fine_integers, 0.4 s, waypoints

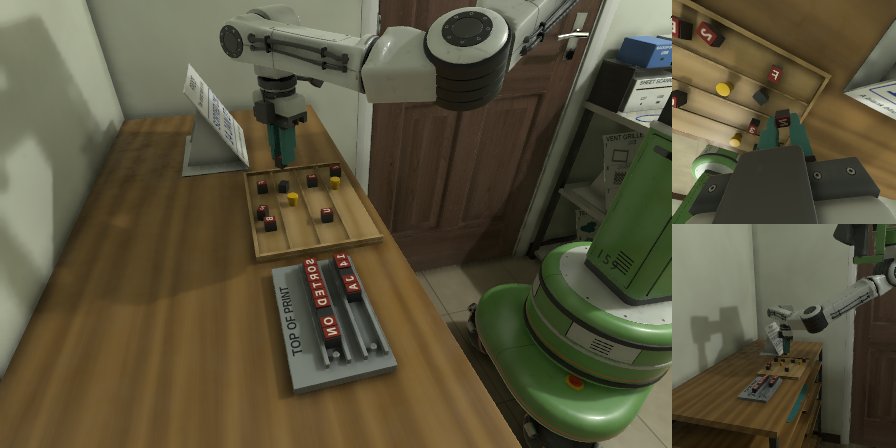R 837 -83 66, 0 0 -100, 64 -77 0, 19. Base. Camera 863 634 412, -15 -79 -59, -98 18 0
83720,-8325,6577,-29510,-10731,-75,1885,0,0,0

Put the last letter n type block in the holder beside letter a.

83139,-5561,8470,-30302,-8447,-193,3,67,69,-1
